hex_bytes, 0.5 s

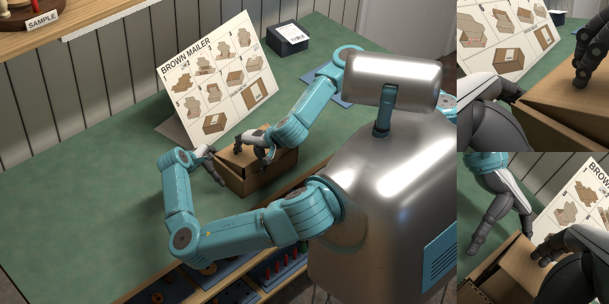R 53 1314 1331, -8 99 9, -71 -12 69, 86, tips 16 -3 125, 21 97 126, 4 97 126. L -36 1374 1356, 61 79 7, 12 -1 -99, 96, tips 15 11 123, 22 -100 125, 4 -104 126. Base. Camera 2197, 0 69 72, 100 1 0

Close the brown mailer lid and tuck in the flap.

80979C88B8C77FD8031EA8008008008007F07FD80A7F17FC8008008008008008000008008008007F37CC7F7800800800800800800
